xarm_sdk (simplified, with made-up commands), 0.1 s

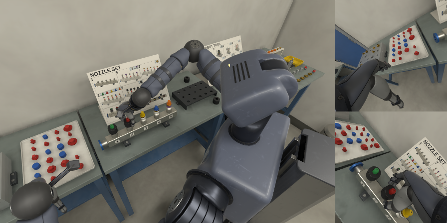R 538 -18 124, 0 -1 -100, 100 -6 0, 48, tips 15 15 125, 24 78 126, 6 78 125, -10 41 64, -22 39 58. L 470 389 168, 0 0 -100, -100 0 0, 96, tips 15 12 123, 21 -106 124, 4 -106 125, -13 -107 122, -28 -104 102. Base. Camera 56 359 761, 39 -60 -70, -83 -56 1
right.set_servo_cartesian([537.8, -17.8, 123.6, -179.8, 0.5, 86.6])
right.set_gripper_position(429)
right.move_thumb(15.2, 14.7, 124.6)
right.move_index(24.0, 78.3, 125.6)
right.move_middle(6.3, 78.0, 125.3)
right.move_ring(-9.9, 40.8, 64.4)
right.move_little(-21.7, 39.4, 58.1)
left.set_servo_cartesian([470.4, 389.5, 167.9, 180.0, -0.1, -90.0])
left.set_gripper_position(850)
left.move_thumb(15.0, 12.0, 123.1)
left.move_index(21.1, -105.6, 124.2)
left.move_middle(4.0, -106.2, 125.3)
left.move_ring(-12.6, -106.9, 121.5)
left.move_little(-28.2, -104.4, 102.2)
base.move(0.0, 0.0, 0.0)

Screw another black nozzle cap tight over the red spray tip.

right.set_servo_cartesian([538.5, -18.3, 124.5, -180.1, -0.1, 111.6])
right.set_gripper_position(434)
right.move_thumb(15.3, 14.7, 124.6)
right.move_index(24.0, 79.3, 125.6)
right.move_middle(6.3, 78.1, 125.3)
right.move_ring(-9.9, 40.7, 65.3)
right.move_little(-21.4, 39.3, 58.3)
left.set_servo_cartesian([470.5, 389.4, 167.9, 180.0, 0.0, -90.0])
